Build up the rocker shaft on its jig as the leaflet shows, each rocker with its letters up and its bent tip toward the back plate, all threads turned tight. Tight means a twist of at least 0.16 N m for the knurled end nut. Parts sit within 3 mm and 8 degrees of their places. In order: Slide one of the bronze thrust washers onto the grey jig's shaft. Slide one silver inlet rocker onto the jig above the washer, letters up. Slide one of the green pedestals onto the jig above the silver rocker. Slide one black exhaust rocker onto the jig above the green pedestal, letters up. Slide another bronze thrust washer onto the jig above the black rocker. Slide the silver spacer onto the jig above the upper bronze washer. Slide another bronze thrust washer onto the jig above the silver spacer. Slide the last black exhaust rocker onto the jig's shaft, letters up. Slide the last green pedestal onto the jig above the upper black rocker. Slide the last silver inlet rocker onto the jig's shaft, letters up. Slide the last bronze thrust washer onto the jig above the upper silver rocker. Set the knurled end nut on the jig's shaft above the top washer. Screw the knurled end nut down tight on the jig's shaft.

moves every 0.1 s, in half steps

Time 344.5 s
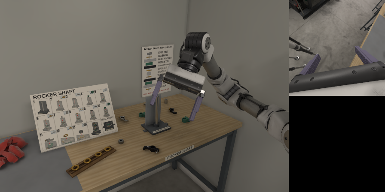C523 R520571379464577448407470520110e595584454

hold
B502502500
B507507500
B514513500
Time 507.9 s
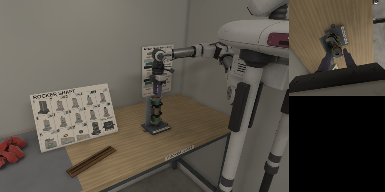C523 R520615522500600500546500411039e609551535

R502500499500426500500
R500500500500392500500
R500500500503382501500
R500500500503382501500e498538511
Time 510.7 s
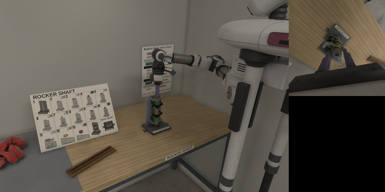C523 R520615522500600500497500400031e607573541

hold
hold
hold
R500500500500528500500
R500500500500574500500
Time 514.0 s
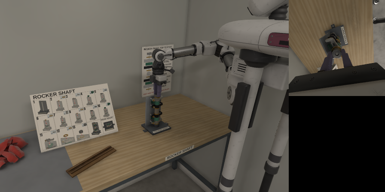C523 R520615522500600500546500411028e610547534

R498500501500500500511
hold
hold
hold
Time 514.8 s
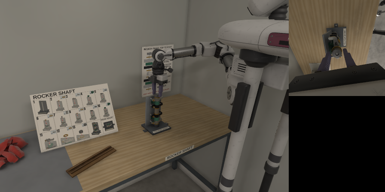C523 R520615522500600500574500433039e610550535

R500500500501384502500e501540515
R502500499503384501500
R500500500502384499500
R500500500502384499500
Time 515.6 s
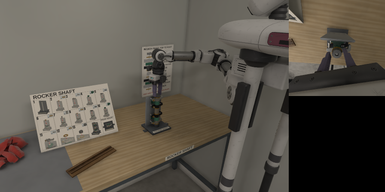C523 R520615522500600500555500584039e609564539

R500502500500384500500
R500500500500384500500
R500500500502382499500
R500500500502382499500
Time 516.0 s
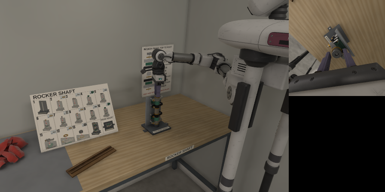C523 R520615522500600500482500598039e608569540

R500500500500392500479
R500500500500432500500
hold
R500500500500496500500
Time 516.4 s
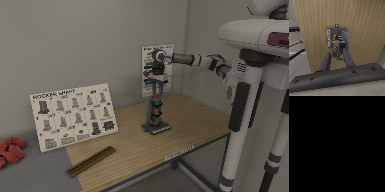C523 R520615522500600500428500569029e607571540

hold
hold
R500500500500508500500
R500500500500544500500
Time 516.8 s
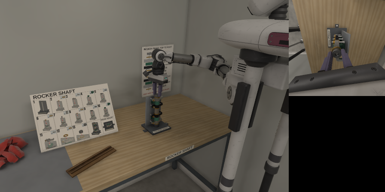C523 R520615522500600500428500569027e607571540

R500500500500584500500
R500500500498604501500
R500500500498606501500e506486498
R500500500500606500500
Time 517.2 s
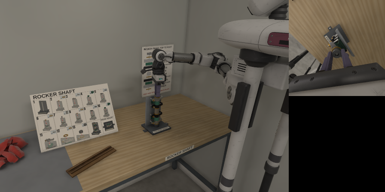C523 R520615522500600500490500600027e608568540

R500500500500608500500
R500500500498608501500
R500500500498606501500
R498500501498606501500e500482496
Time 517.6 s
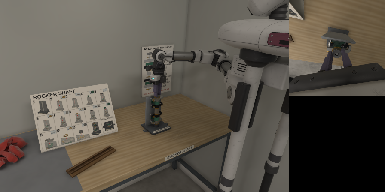C523 R520615522500600500557500582027e609562539

R498500501498606501500
R498500501498608501500
R500500500498600501500
R499500498498564501500
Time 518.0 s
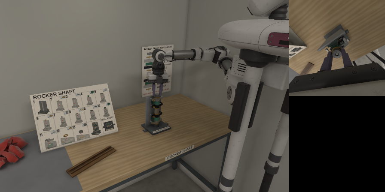C523 R520615523500600500599500510028e610557537

R499500498500524500500
hold
hold
R498500501500502500518
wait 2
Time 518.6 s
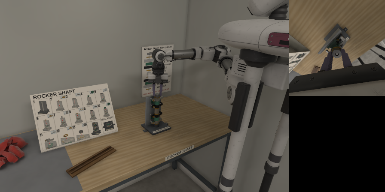C523 R520615522500600500600500500027e609556537

hold
hold
hold
R502498499500500500514
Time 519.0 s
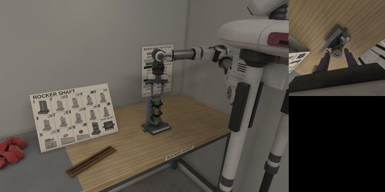C523 R520615522500600500600500499052e609556537

R502480499
R501462497501500502500
R505452490505500509500
R512450480512500515500
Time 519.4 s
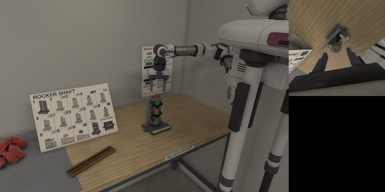C523 R521607521496600503600504500059e611553536

R518454468520500524500e552488491
R523462459527500530500e557514497
R521472464523500527500e549516498
R514480475516500520500e535502495
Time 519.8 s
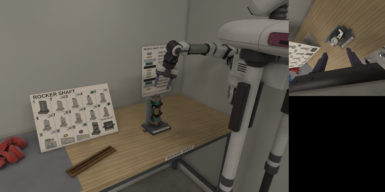C523 R525599513476595520597524502059e622553535

R506490487508500510500e518496495
Re504500499
R500500500
R500500500500500500500
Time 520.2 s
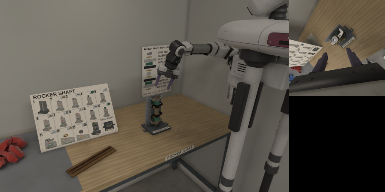C523 R526599512474594522596526503059e624553534

hold
hold
hold
hold
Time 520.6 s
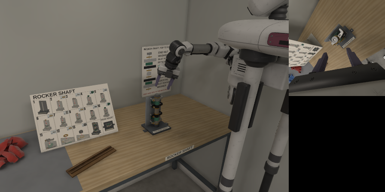C523 R526599512474594522596527503059e624553534

hold
hold
hold
hold
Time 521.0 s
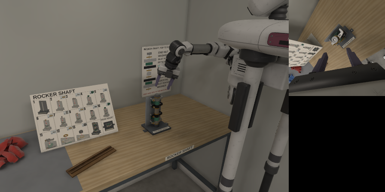C523 R526599512474594522596527503059e624553534

done
